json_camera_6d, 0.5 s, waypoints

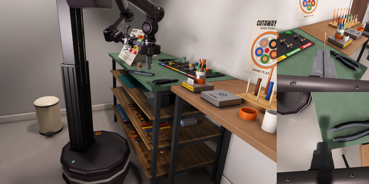R 58 -137 1054, -1 93 36, 98 -6 19, 0. L 35 -306 1234, 86 36 -37, -48 30 -82, 0. Base. Camera 1187, 2 -94 -35
{"right": {"position": [0.058, -0.137, 1.054], "rotation": [-0.202, -0.352, 0.914, 0.979, -0.061, 0.193], "gripper": 0.000}, "left": {"position": [0.035, -0.306, 1.234], "rotation": [0.188, -0.884, -0.428, -0.483, 0.296, -0.824], "gripper": 0.000}, "base": [0.000, 0.000, 0.000]}

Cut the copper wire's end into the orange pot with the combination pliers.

{"right": {"position": [0.058, -0.137, 1.054], "rotation": [-0.199, -0.347, 0.916, 0.980, -0.055, 0.192], "gripper": 0.000}, "left": {"position": [0.011, -0.309, 1.213], "rotation": [0.017, -0.936, -0.353, -0.590, 0.275, -0.759], "gripper": 0.000}, "base": [0.000, 0.000, 0.000]}
